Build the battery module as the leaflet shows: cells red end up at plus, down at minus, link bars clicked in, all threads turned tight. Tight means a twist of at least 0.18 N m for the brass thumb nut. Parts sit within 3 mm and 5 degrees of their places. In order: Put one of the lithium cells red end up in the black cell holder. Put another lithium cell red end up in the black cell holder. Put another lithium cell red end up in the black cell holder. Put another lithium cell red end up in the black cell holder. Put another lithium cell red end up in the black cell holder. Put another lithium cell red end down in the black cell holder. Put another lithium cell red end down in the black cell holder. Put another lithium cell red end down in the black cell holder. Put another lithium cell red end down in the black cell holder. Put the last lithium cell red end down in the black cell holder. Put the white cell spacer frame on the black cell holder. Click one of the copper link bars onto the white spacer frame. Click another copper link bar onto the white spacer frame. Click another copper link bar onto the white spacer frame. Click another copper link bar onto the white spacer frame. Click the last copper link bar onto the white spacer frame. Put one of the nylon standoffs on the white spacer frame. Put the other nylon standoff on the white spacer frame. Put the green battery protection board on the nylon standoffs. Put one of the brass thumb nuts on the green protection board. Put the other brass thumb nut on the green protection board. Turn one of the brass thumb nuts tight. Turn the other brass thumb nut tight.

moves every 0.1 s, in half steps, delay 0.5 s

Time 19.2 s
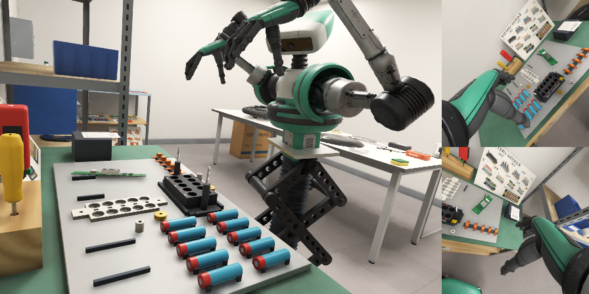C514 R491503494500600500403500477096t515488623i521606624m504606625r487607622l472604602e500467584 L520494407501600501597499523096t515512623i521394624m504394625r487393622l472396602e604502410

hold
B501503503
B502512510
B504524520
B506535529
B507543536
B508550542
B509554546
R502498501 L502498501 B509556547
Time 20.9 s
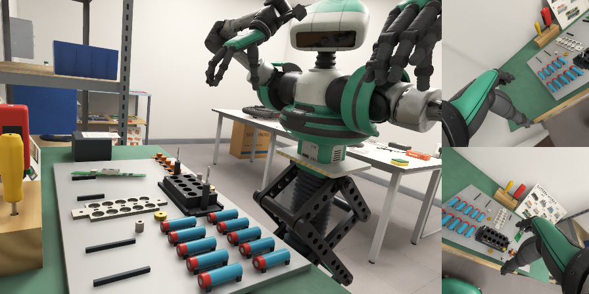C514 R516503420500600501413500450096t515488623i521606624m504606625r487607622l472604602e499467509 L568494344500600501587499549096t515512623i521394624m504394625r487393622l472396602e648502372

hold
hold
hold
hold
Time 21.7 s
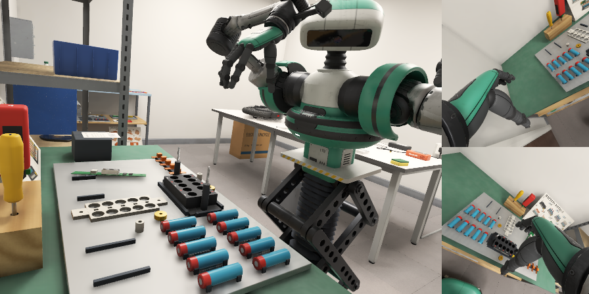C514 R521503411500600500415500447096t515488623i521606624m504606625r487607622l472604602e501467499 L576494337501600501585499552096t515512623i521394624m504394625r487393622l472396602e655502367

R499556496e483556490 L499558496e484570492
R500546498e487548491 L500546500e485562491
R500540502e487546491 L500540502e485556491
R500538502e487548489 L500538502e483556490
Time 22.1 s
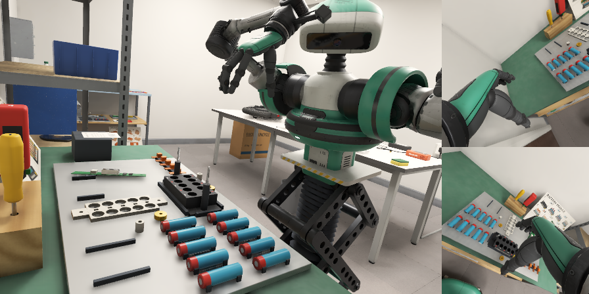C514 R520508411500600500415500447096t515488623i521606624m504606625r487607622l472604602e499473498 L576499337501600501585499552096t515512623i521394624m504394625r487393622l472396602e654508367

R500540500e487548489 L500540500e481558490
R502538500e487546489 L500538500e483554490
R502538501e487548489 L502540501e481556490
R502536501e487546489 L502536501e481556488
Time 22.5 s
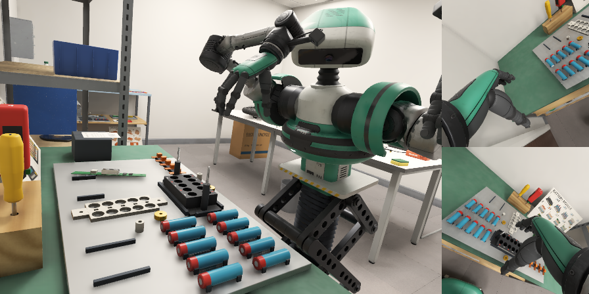C514 R520519411501600501415501447096t515488623i521606624m504606625r487607622l472604602e496484496 L575510336501600501585498552096t515512623i521394624m504394625r487393622l472396602e650522365

R502532501e489544488 L502532501e478552487
R502524501e490544486 L503524503e478546487
R504508501499500502500e496524491 L505508503500500502500e483528490
R503498503
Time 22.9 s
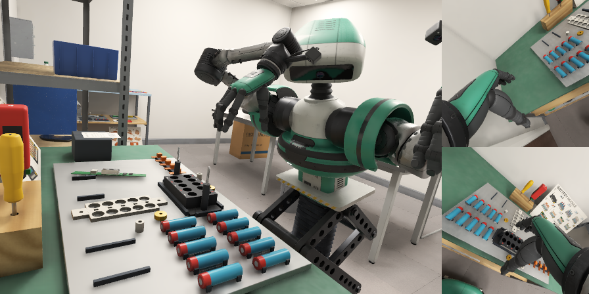C514 R520528411501600501415501447096t515488623i521606624m504606625r487607622l472604602e493495493 L575519337501600501585498552096t515512623i521394624m504394625r487393622l472396602e646535362

hold
hold
hold
hold
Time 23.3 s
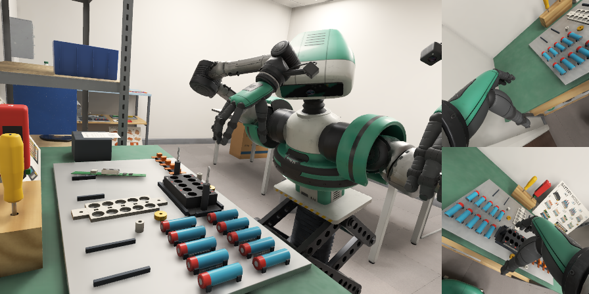C514 R520534411501600500415501447096t515488623i521606624m504606625r487607622l472604602e491503491 L576525337501600501585499552096t515512623i521394624m504394625r487393622l472396602e642545360

Lm500502500
L500500502i498500500m500519499r500511501l500502501
Li496500500m500544485r500542494l502524507
Li495500500m502556462r502564467l506554496
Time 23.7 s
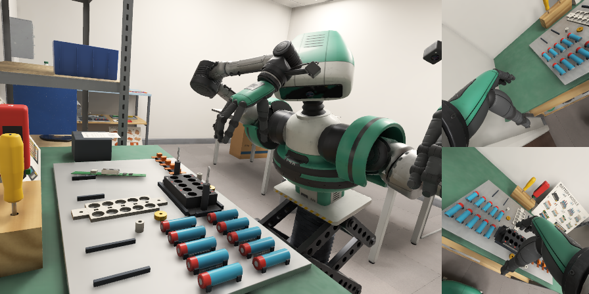C514 R521533411500600500415500447096t515488623i521606624m504606625r487607622l472604602e491503491 L576524337500600501585499552096t515512623i521394624m504394625r487393622l472396602e642545360

R500500500 Lm502542456r503552448l507562468
Li498500500m502519468r502523454l504539454
Lr501504475l502512462
Lm500501494
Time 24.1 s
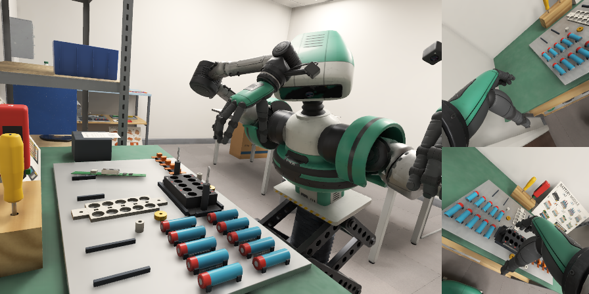C514 R521533411500600500415500447096t515488623i521606624m504606625r487607622l472604602e491503491 L576524337500600501585499552092t515512623i519394624m504415623r487409622l472402605e642545360

Lm500500495r500500498
Lr500500498l500500498
L498502500500502500500
L496504499502504501500r500500499
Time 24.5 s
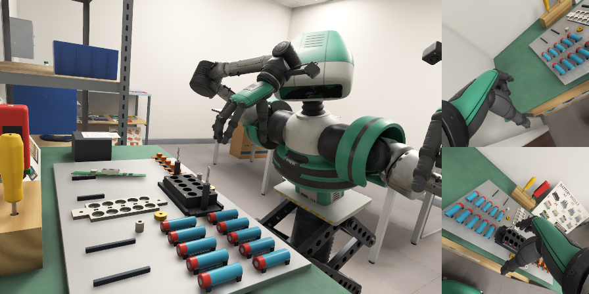C514 R521533411500600500415500447096t515488623i521606624m504606625r487607622l472604602e491503491 L576524337500600501585499552071t515512623i516395624m506457579r490459569l478462565e642545360

L493506498504508501500e491508496
L491508496505512503500
L486510495507516504500e486512495
L483512496509518504500e484510494
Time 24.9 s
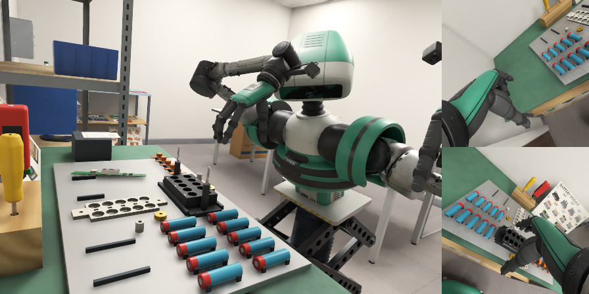C514 R521533411500600500415500447096t515488623i521606624m504606625r487607622l472604602e491503491 L576524337500600501586499552072t515512623i516395624m506457574r490460566l478461560e642545360

L477512498509522504500e482508492
L471512499510526506500e477510491
L467510500510528508500e473510490
L462510503510530508500e464512488
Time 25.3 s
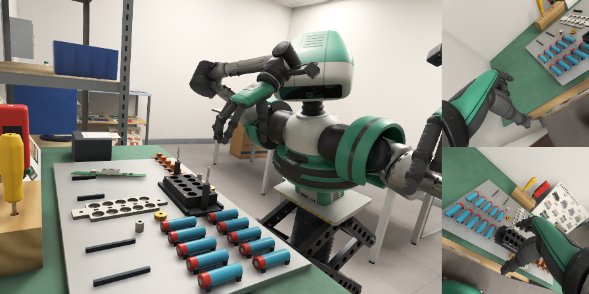C514 R521533411500600500415500447096t515488623i521606624m504606625r487607622l472604602e491503491 L574526337499600506590498544072t515512623i516395624m506457574r490460566l478461560e640547359

L454508505509534510500e460510487
L449506509509536512500e458506488
L444502514511538510500e453502487
L439498519511540510500e447496486
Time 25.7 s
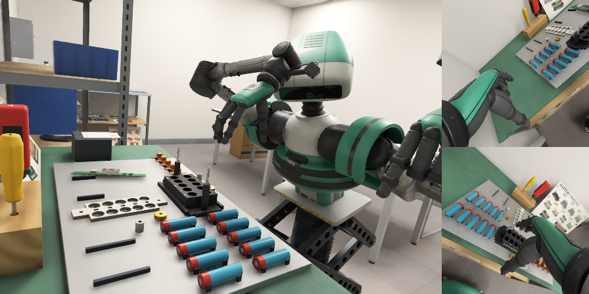C514 R521533411500600500415500447096t515488623i521606624m504606625r487607622l472604602e491503491 L567529337497599514597500526072t515512623i516395624m506457574r490460566l478461560e635548357

L435496529511540510500e443494487
L431490538512540507500e439488488
L429486545511540503500e436482491
L430480550509538502500e435472494
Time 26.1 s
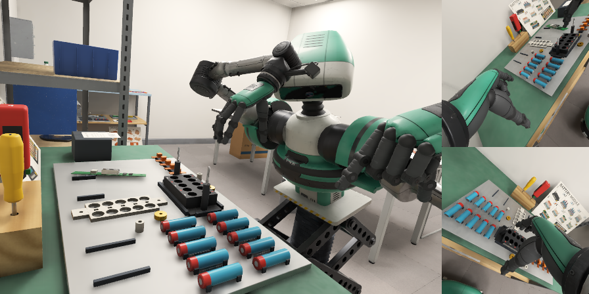C514 R521533411500600500415500447096t515488623i521606624m504606625r487607622l472604602e491503491 L556530339495597522600506499072t515512623i516395624m506457574r490460566l478461560e626549354

L435474553507538502500e435462496
L441470554504536501500e442456500
L448466554500532498500e447448503
L453462553497528497500e452446508
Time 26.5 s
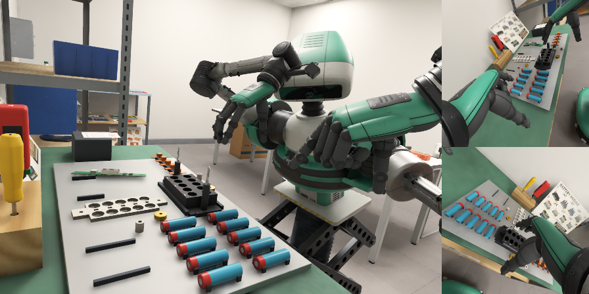C514 R521533411500600500415500447096t515488623i521606624m504606625r487607622l472604602e491503491 L542528347499595532595511469072t515512623i516395624m506457574r490460566l478461560e612546352

L459464550495524497500e459444510
L466464546493522498500e466440513
L473464540493518498500e471446516
L478464534491514498500e473448517
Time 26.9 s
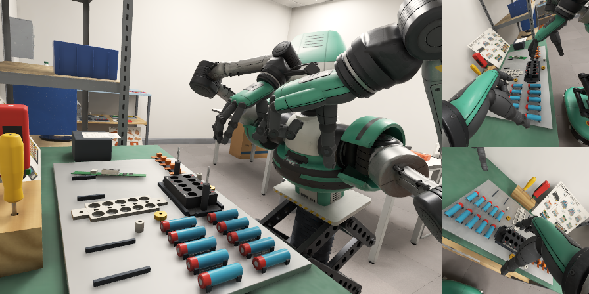C514 R521533411500600500415500447096t515488623i521606624m504606625r487607622l472604602e491503491 L529521359509594533583512445072t515512623i516395624m506457574r490460566l478461560e598536352

L483468529491510498500e479450516
Re500500500 L487470524491508498500e486454518
L490474519493506498500e492458516
L494476516493504498500e496464516
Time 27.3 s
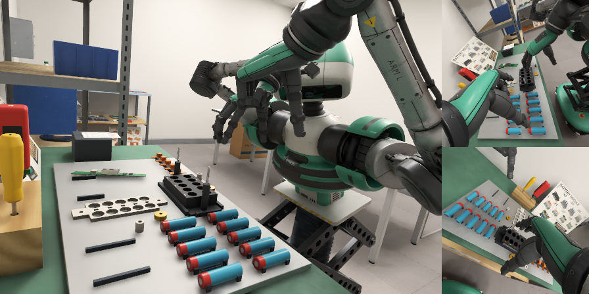C514 R521533411500600500415500447096t515488623i521606624m504606625r487607622l472604602e491503491 L522513369517595527572507431072t515512623i516395624m506457574r490460566l478461560e590524355

L495482514494502500500e495472512
L496488509e496484507
L499492504498502500500e499490504
hold
